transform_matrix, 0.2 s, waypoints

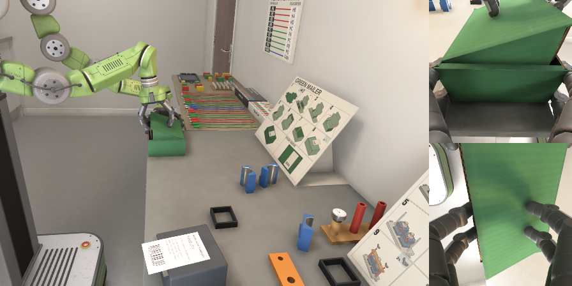R 498 -9 938, 18 0 -98, 98 1 18, 60, tips 19 -37 146, 18 39 146, -18 40 146, -18 -36 147. L 525 91 883, 2 -95 -31, -100 -2 0, 126, tips 18 74 145, 18 -70 145, -18 -70 146, -18 72 146. Base. Camera 501 -1075 1353, 18 89 -41, 98 -17 7
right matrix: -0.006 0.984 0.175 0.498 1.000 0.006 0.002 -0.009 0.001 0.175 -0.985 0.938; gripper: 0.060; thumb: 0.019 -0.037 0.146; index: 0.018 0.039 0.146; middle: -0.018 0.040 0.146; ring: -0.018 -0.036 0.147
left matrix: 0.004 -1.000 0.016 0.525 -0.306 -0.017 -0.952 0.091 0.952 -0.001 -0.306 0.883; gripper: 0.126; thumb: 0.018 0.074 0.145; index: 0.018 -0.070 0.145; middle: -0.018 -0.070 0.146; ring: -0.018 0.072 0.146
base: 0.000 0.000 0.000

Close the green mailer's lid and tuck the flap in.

right matrix: -0.005 0.988 0.154 0.479 1.000 0.005 0.004 -0.009 0.003 0.154 -0.988 0.928; gripper: 0.049; thumb: 0.019 -0.031 0.146; index: 0.018 0.031 0.145; middle: -0.018 0.031 0.145; ring: -0.018 -0.028 0.145
left matrix: 0.002 -1.000 0.012 0.526 -0.309 -0.012 -0.951 0.091 0.951 -0.002 -0.309 0.883; gripper: 0.113; thumb: 0.019 0.061 0.149; index: 0.018 -0.049 0.150; middle: -0.018 -0.050 0.150; ring: -0.018 0.052 0.151
